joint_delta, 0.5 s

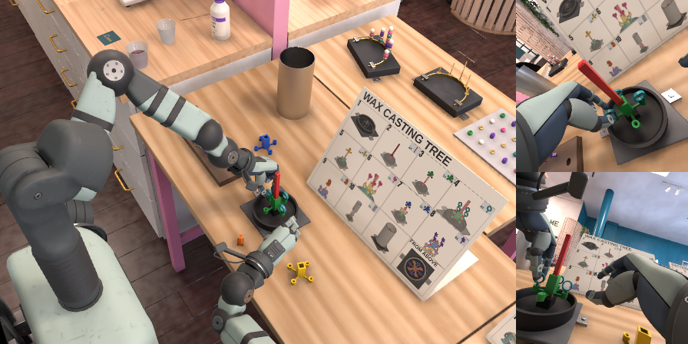R joints 55 15 77 110 -81 47 -135, 508 72 86, 68 55 -49, 68 -21 70, 17, tips 13 19 105, 13 59 105, 5 37 62, -8 34 56. L joints 135 32 31 115 32 14 -4, 541 188 70, 5 -20 -98, -99 -17 -2, 6, tips 13 -26 105, 13 -52 105, 5 -37 62, -8 -34 56. Torso joints 682. Base. Camera 65 -477 1093, 36 54 -76, 84 -54 1

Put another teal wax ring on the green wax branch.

R500500500500500500500499t500500500i500500500m500500500r500500500 L493500498499495506498494t499495500i500504500m500500499r500500500 B500500500
